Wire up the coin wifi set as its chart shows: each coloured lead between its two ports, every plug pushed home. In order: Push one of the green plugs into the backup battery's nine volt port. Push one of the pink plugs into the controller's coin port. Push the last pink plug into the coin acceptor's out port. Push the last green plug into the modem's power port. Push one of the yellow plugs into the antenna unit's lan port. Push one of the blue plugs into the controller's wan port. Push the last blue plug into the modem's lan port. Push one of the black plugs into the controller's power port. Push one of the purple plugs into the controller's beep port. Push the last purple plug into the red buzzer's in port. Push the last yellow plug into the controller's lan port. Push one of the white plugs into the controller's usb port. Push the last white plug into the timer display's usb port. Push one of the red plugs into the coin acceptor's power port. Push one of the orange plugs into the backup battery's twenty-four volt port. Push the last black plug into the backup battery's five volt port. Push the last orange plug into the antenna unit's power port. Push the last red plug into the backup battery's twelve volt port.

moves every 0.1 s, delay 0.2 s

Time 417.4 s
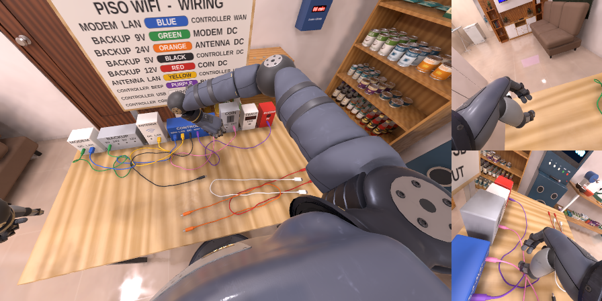C554 R492626366501598518600501491023t515528624i524566626m506566625r490540566l479539560e535549341 L366611277489593534595500532022t514472624i523435625m507434625r490460566l478461559e368551195 E474554

hold
R506500497500503500500t500499501i500501500m500501501
R513501493500506500500
R523501488499511500500m500501500
R531501484499515500500e522490503
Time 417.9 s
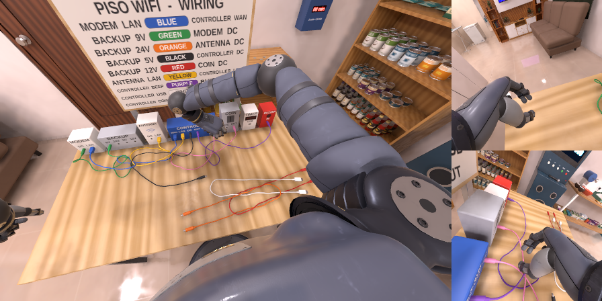C554 R494626365502598518599500487025t515527625i524566626m506567626r490540566l479539560e537549342 L366612277489594534595500532022t514472624i523435625m507434625r490460566l478461559e369551195 E474554

R537502481499518500500e527490503
R538501480499519500500e535494502
R539502480498519500500e538499501
R539501481498519501500
R539502480499519501500
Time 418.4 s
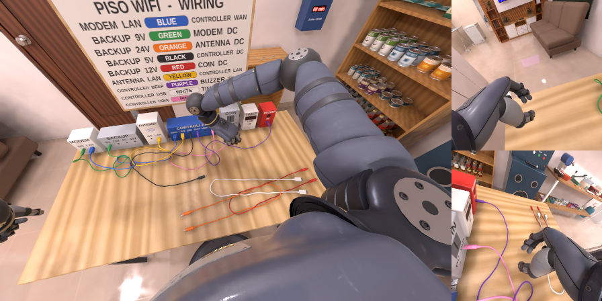C554 R511627356506599516592501460025t515527625i524566626m506567625r490540566l479539560e549546343 L366611277489594534595500532022t514472624i523435625m507434625r490460566l478461559e368551195 E474554

R539502480499519500500
R539502480498519500500
R539502480498519500500
R539502480499519501500
R539501480499519501500
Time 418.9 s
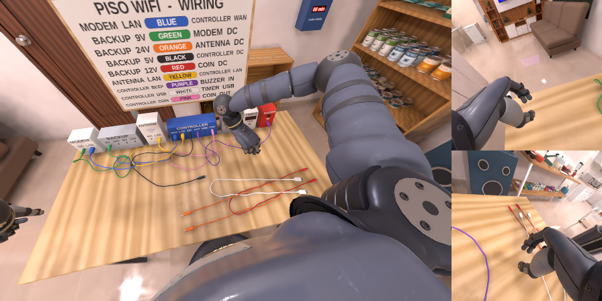C554 R533628344510599510570500429025t515527625i524566626m506567625r490540566l479539560e576547339 L366612277489593534595500532022t514472624i523435625m507434625r490460566l478461559e368551195 E474554

R539501479499519501500
R539502479499519500500
R539502480499519500500
R539502481499519501500
R539504480499519501500
